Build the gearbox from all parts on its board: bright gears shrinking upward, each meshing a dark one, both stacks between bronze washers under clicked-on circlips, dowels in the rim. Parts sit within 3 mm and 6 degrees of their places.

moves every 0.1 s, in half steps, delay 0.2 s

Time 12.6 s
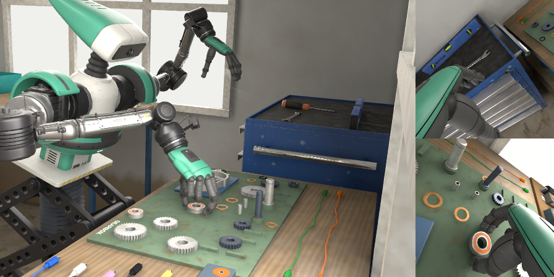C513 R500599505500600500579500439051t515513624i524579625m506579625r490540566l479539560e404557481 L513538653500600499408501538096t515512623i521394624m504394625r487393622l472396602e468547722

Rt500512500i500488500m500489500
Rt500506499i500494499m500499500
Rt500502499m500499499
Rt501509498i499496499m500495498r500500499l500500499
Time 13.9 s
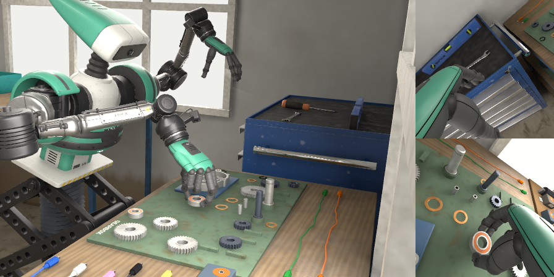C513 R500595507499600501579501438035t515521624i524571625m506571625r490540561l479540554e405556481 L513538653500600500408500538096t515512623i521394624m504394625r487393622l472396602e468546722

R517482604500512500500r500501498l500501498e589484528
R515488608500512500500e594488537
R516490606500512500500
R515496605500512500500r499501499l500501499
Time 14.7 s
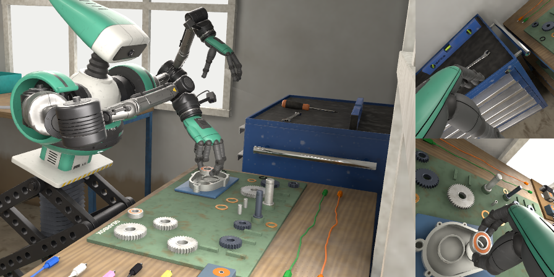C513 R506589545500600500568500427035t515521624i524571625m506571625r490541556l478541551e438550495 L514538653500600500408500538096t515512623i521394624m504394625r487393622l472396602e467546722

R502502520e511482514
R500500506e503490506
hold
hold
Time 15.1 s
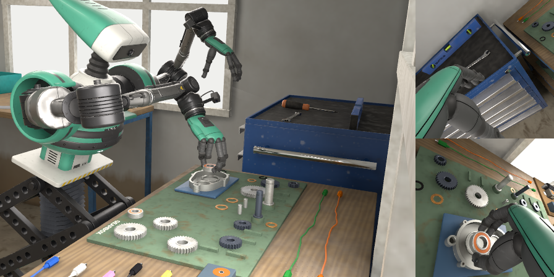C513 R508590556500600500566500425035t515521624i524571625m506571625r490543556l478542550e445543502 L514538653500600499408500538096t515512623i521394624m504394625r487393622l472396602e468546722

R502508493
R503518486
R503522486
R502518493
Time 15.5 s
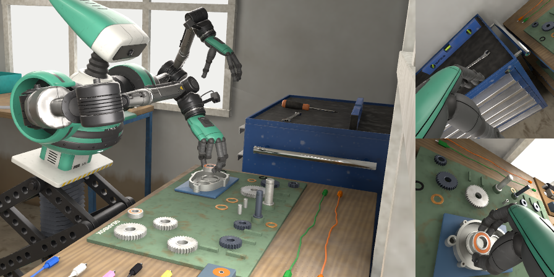C513 R508590555500600500567500425035t515521624i524571625m506571625r490543556l478542550e445543502 L514538653500600499408500538096t515512623i521394624m504394625r487393622l472396602e468546722

R499516499
R499514501
hold
Rt501514497i499494499m500492498
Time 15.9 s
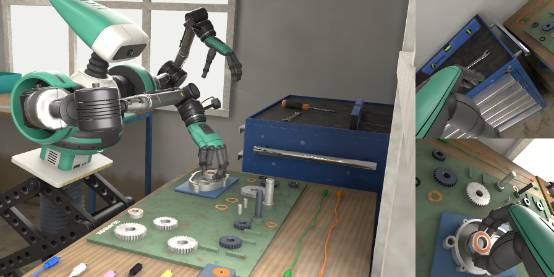C513 R509595553500600500567500425035t515521624i524571625m506571625r490543556l478542550e444545501 L514538653500600499408500538096t515512623i521394624m504394625r487393622l472396602e468547722

R500502500t500505500i500498500m500497500
R500500500t500499500i500501500m500501500
Ri500502500m500502500
Rt500499500i500503500m500503501
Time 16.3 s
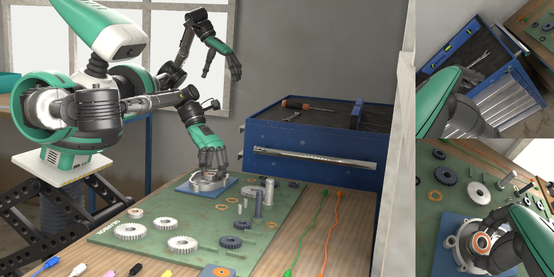C513 R509595553500600500567500425036t515519624i524571625m506570625r490543556l478542550e444545501 L514538653500600499408500538096t515512623i521394624m504394625r487393622l472396602e468547722

Rt500499500i500503500m500503501
Rm500503501
Rm500504501
R499492501m500503500
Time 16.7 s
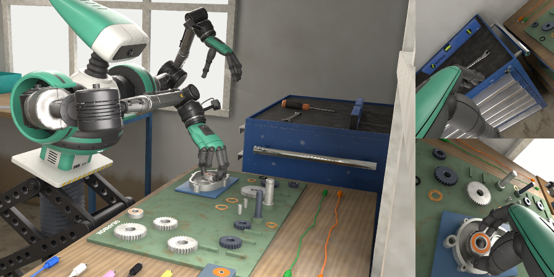C513 R509595553500600500567500425040t515517625i524574625m506572625r490543556l478542550e444545501 L514538653500600499408500538096t515512623i521394624m504394625r487393622l472396602e468547722

R499480501t500502500i499499500m500501501r500498505l500498504
R499478501t500508500i499493500m500493500r500497510l501497509
R500486500t500513500i500488500m500488500r500498509l501498508
Rt500512500i500488500m500488500
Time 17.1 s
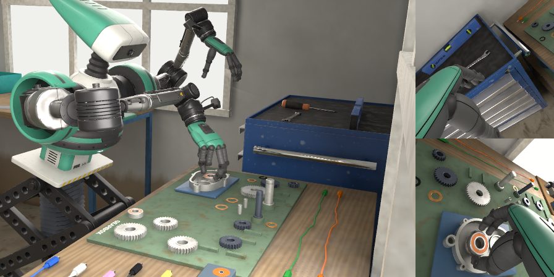C513 R509593553500600500567500425042t515517624i524574625m506575625r490542557l478541551e444545501 L514538653500600499408500538096t515512623i521394624m504394625r487393622l472396602e468547722

Rt500511500i500495500m500495500
Rt500504500i500495500m500495500
Rt500504500
R499506501t501507498i499495499m500495499
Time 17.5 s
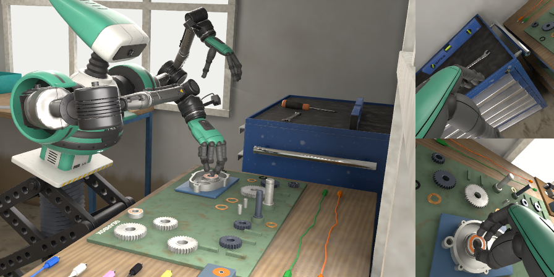C513 R509592553500600500567500425015t515531625i524562625m506562626r490540566l479539559e444544501 L514538653500600499408500538096t515512623i521394624m504394625r487393622l472396602e468547722

R499516501t500501500i500499500m500499500
R500522500t500499500
R500520500
R499526499
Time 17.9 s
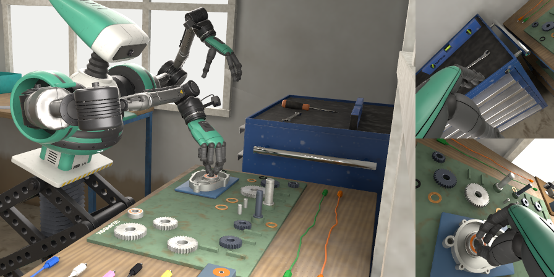C513 R509593554500600500567500425005t516537624i523558625m506558625r490540566l479539559e444545501 L514538653500600499408500538096t515512623i521394624m504394625r487393622l472396602e468547722

R500532500t499498501
R500534500
Ri500502501
Rt499497501
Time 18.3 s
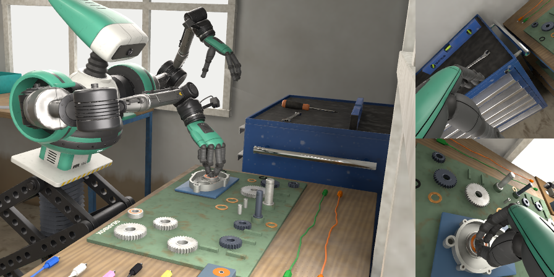C513 R509593553502600500566499425006t515537624i524557625m506558625r490540566l479539559e444545501 L513538654500600499408501538096t515512623i521394624m504394625r487393622l472396602e468547722

Ri500503501m501501501
R499532499t500496502i501503501
R499520499e501498501
R499502499t500494502i501505501m500503501
R496484493t499486502i501511501m500509501
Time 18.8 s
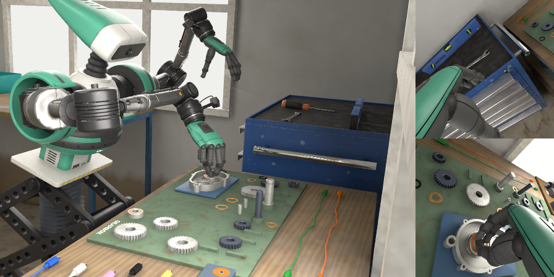C513 R509593554502600501566499425005t515538624i523558625m507558625r490540566l479539559e444546501 L513538654500600499408501538096t515512623i521394624m504394625r487393622l472396602e468547722

R489468483499496501500t499478500i501518500m500516500
R474462464500486500500t500482499i500517499m500516499
R457470441500474500500t500491499i499509500m500510500
R445486420500460500500t500499499i499502500m500503500e380504424
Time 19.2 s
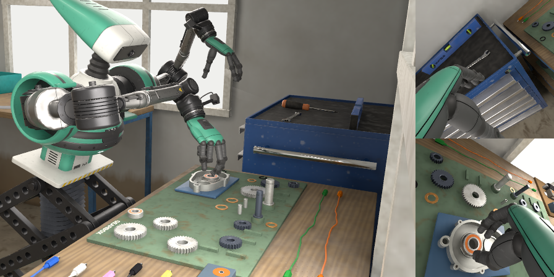C513 R507589551500600500568500427035t514521625i525572626m507570626r490540566l479539559e443544500 L514538653500600499408500538096t515512623i521394624m504394625r487393622l472396602e467546722

R438496407500448500500
R435502404500440500500
R432508404500436500500
R432510404500434500500
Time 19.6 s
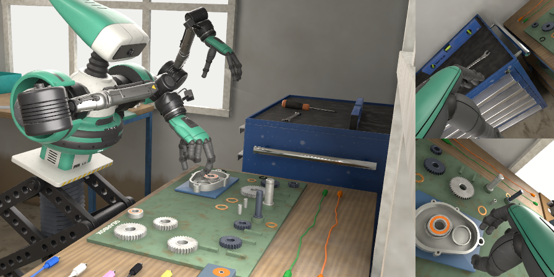C513 R496587535500600500587500450044t515517624i524577625m507576625r490540566l479539559e420544486 L514538653500600499408500538096t515512623i521394624m504394625r487393622l472396602e468547722

R434510403500432500500
R434510403499434501500
R435510401499436501500
R439510408500444500500
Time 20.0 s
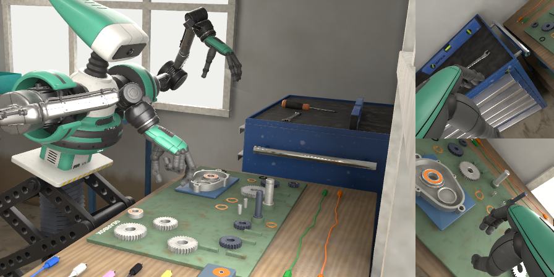C513 R482589516499600500600501495044t515517624i524577625m507576625r490540566l479539559e385552481 L513538653500600499408500538096t515512623i521394624m504394625r487393622l472396602e468547722

R445508417501454499500e439512520
R455506433500468500500e462510515
R467504451499480501500e477508508
R482500473499490501500e489502503
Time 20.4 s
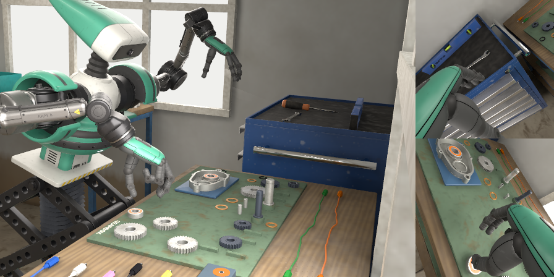C513 R470591498500600500595500531044t515517624i524577625m507576625r490540566l479539559e366555486 L514538653500600499408500538096t515512623i521394624m504394625r487393622l472396602e468547722

Re499502501
R499500499500498500500
hold
hold
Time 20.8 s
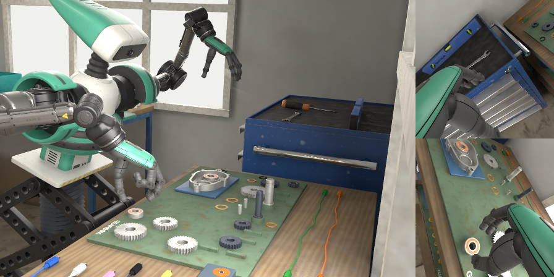C513 R466591493499600500593501537044t515517624i524577625m507576625r490540566l479539559e363556487 L513538653500600499408500538096t515512623i521394624m504394625r487393622l472396602e467546722

R497516500
R496532501
R497536500
R500530500
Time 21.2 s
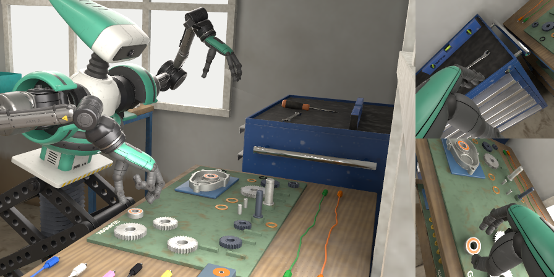C513 R466593493499600500593501537044t515517624i524577625m507576625r490540566l479539559e363556487 L514538653500600499408500538096t515512623i521394624m504394625r487393622l472396602e467546722

R500524500
R499522501
R499516501
R500510500t500503500i500497500m500497500
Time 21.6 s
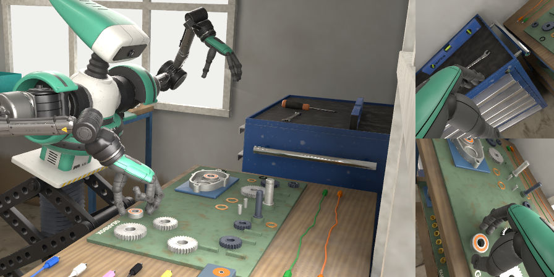C513 R466599493499600500593501537044t515517624i524577625m507576625r490540566l479539559e362556488 L514538653500600499408500538096t515512623i521394624m504394625r487393622l472396602e467546722

Rt500508500i500492500m500492500
R499508499t500512500i500488500m500488500
Rt500512500i500488500
Rt500502500i500493499m499500500
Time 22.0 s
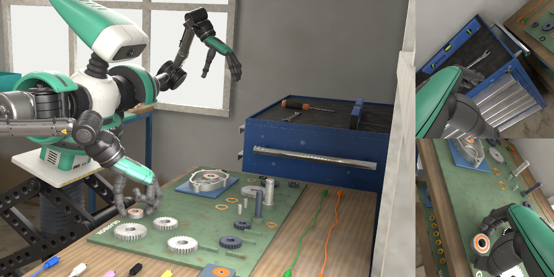C513 R466600493500600500593500537037t515520624i524574626m507570625r490540566l479539559e362556488 L513538654500600499408500538096t515512623i521394624m504394625r487393622l472396602e467546722

Ri500499499m500498499
Rt501508498i499496499m500495498r500500499l500500499
R499508499t502514496i499492498m500491497r500500497l500500498
R499502499t502519495i499489498m499489497l501500497
R499494499r500500497
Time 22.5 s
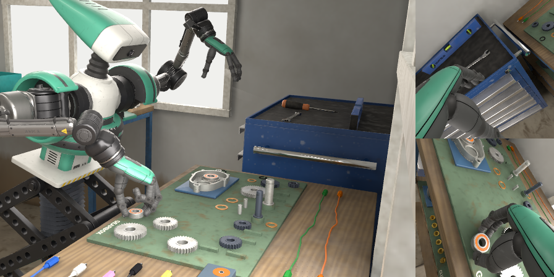C513 R466600493500600500593500537030t515523624i524568625m507568625r490540566l479539559e362556488 L514538653500600499408500538096t515512623i521394624m504394625r487393622l472396602e467546722

R500482500499500501500r500500497l501501497
R503470506r500500497
R515466521
R529466539500502500500r500501497l500500498
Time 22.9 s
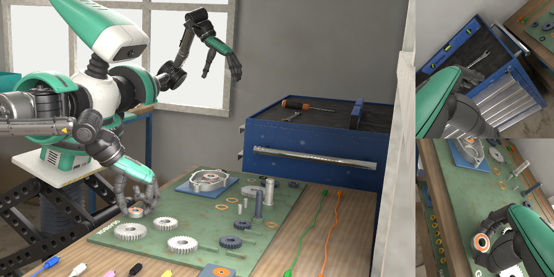C513 R466598493499600500593501537027t515524624i524567626m506567625r490540562l479539556e362556488 L514538653500600500408500538096t515512623i521394624m504394625r487393622l472396602e467546722

R544468557500504500500
R555472575500504500500
R561478583500504500500r500501498l500501498
R564482586501506499500e581484477
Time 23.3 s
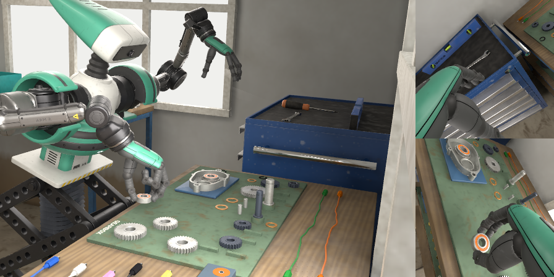C513 R471592500499600500593501536027t515524624i524567626m506567625r490541558l479540553e367555485 L513538653500600500408500538096t515512623i521394624m504394625r487393622l472396602e467546722

R564488586501506499500
R565490587501506499500t501519495r499501499l500501499
R565498587501506499500
R565502585500506497500
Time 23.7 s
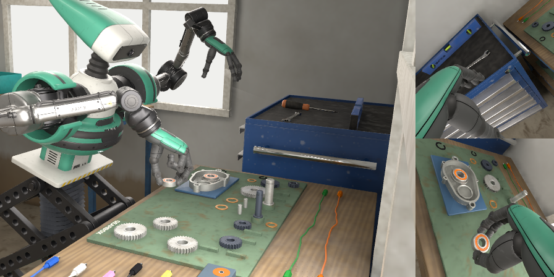C513 R485588517499600500595501533027t515524624i524567626m506567625r490542557l479541551e384552481 L514538653500600500408500538096t515512623i521394624m504394625r487393622l472396602e467546722

R558508577499506499500e590484507
R550512569500504500500e582486513
R537512550e558492511
R525512534501502499500
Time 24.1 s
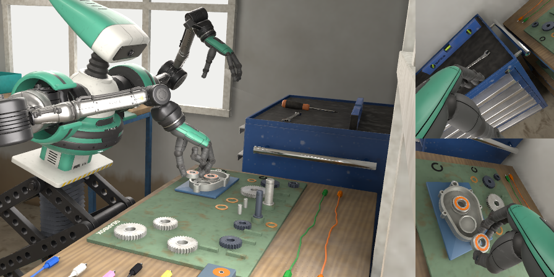C513 R498588534499600500596501529027t515524624i524567626m506567626r490542556l478542551e404550481 L514538653500600500408500538096t515512623i521394624m504394625r487393622l472396602e467546722

R511508517
hold
hold
hold
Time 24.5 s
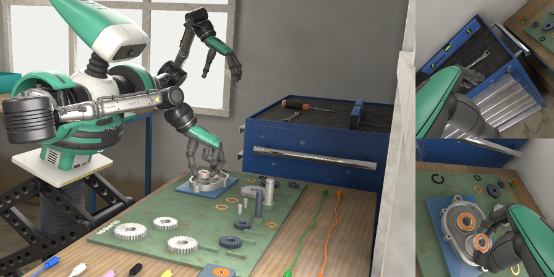C513 R504591542499600500596501527027t515524624i524567626m506567626r490542556l478542551e413548483 L514538653500600500408500538096t515512623i521394624m504394625r487393622l472396602e468547722

R500508500500500497500
R501516499500500494500
R500520497
R499518499
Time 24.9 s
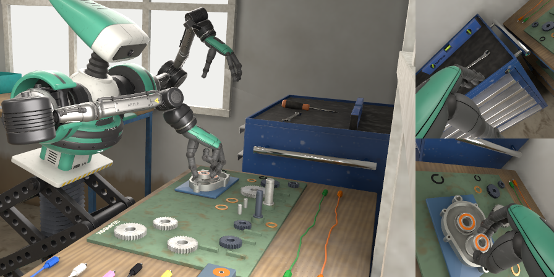C513 R504592542501600500596499527027t515524624i524567626m506567626r490542556l478542551e413549483 L514538653500600499408500538096t515512623i521394624m504394625r487393622l472396602e468546722

R500514500
R500512500
Rt500518495i498490497m500491496r500501500
Rt500514497i499493498m500493498
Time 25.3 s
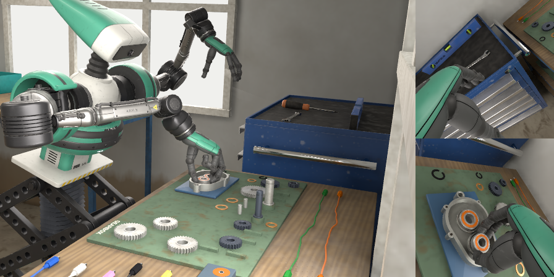C513 R504595542502600500596498527027t515524624i524567626m506566625r490542556l478542551e412551483 L514538653500600499408500538096t515512623i521394624m504394625r487393622l472396602e468547722

R499502501t500505499i500498499m500498499r500500499
R499500501t501500500i500501500m500500501r500499500
Rt501499500i500502501m500502501
Rt500499500i500502501
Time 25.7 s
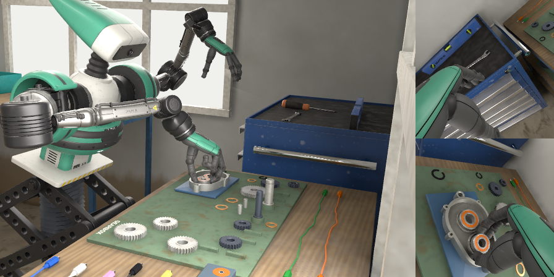C513 R504595542503600500596498527029t514523624i524567625m506567625r490543556l478542551e412551483 L514538653500600499408500538096t515512623i521394624m504394625r487393622l472396602e468547722

Rt500498500i500503500m500503500
Rt500497500m500504500
Rm500504500
R499500499t500497500
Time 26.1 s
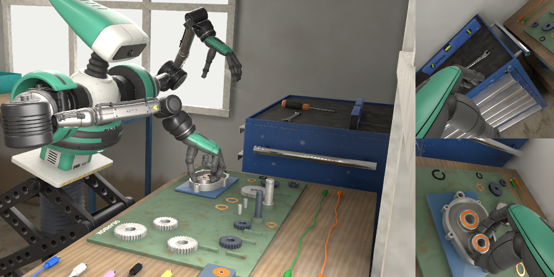C513 R504595542502600500596498527032t515522624i524570626m506568625r490542556l478542551e412551483 L514538653500600499408500538096t515512623i521394624m504394625r487393622l472396602e468547722

R499494499t500497500i500501500
R499484499500500503500t500496500m500499500
R499480501t500505500i500493499m500494500r500498510l501497509
R499486501500500503500t500512500i500487499m500489500
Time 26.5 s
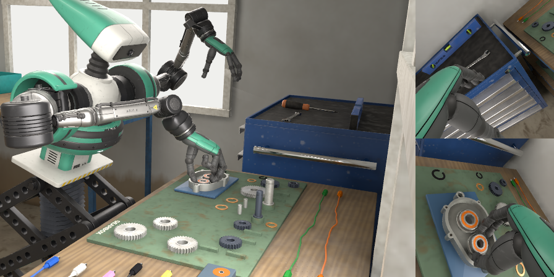C513 R504595542502600500596498527036t515520624i524571626m506572625r490542556l478542551e412551483 L514538653500600499408500538096t515512623i521394624m504394625r487393622l472396602e468547722

R499494501i500489500m500489500
R500496500t500510500i500495500m500495500
R500504500t500503500i500498500m500497500
R500514500t500503500
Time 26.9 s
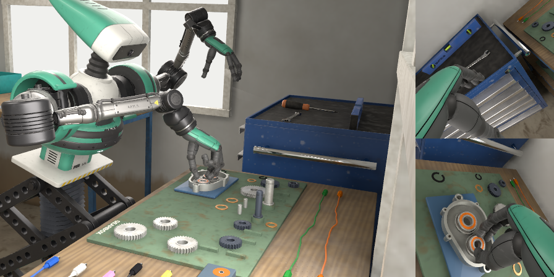C513 R503592542500600500596500527015t515530624i524560625m506560625r490540566l479539559e413550483 L514538653500600499408500538096t515512623i521394624m504394625r487393622l472396602e468546722

R500520500t500502499i499498499m500498499
R500518500t501510497i499494498m500495498r500500498l500501498
R500524500t501507498i499496499m500497499r500500497
R500530500
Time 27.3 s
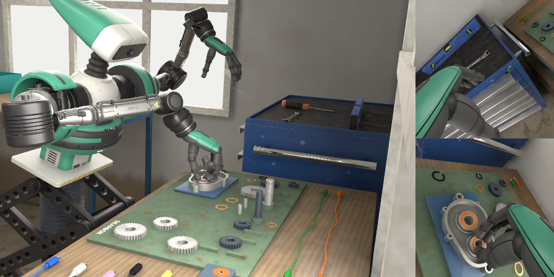C513 R504594542501600500596499527011t515532624i524558625m506558625r490540566l479539559e413550483 L513538653500600499408500538096t515512623i521394624m504394625r487393622l472396602e468546722

R501532499r500501498l500500499
hold
hold
R501514499
R503494497i500501501e501490501
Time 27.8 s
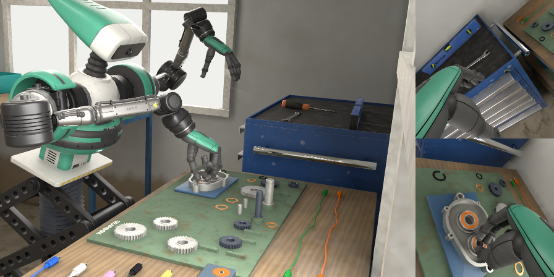C513 R503594542501600500596499527006t514533624i523554624m506555624r490541562l478539557e413551483 L513538654500600499408501538096t515512623i521394624m504394625r487393622l472396602e468547722

R510476493t501502500i501504501m500504501r500500501
R521458488t501495500i501510501m500509501r500500502l501500502
R540450472500498500500t500488501i501513501m500512501r500499503
R560452456500496500500t500490501i500511501r500500502l500500502
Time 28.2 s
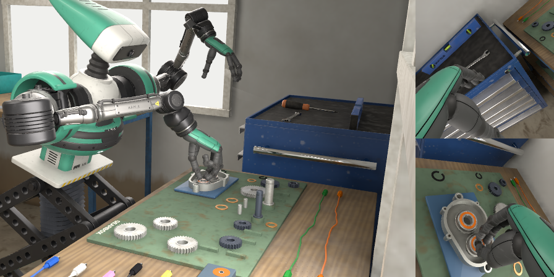C513 R504592542500600500596500527004t515537623i523555624m506556624r490541562l478539557e413549483 L514538653500600500408500538096t515512623i521394624m504394625r487393622l472396602e467547722

R579458443500494500500r500500502l500500501
R589466437500492500500i500502500m500502500r500500501e551490521
R592472434501490499500e555492525
R592478434500492497500e559496529
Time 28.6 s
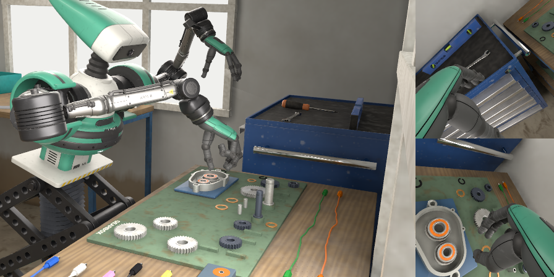C513 R515583534499600500596501530028t515525624i524568626m506568625r490541565l479539559e419547485 L513538653500600499408500538096t515512623i521394624m504394625r487393622l472396602e467546722

R585488438499494499500e563500534
R577494445499494499500e560502536
R559500457
R542504471
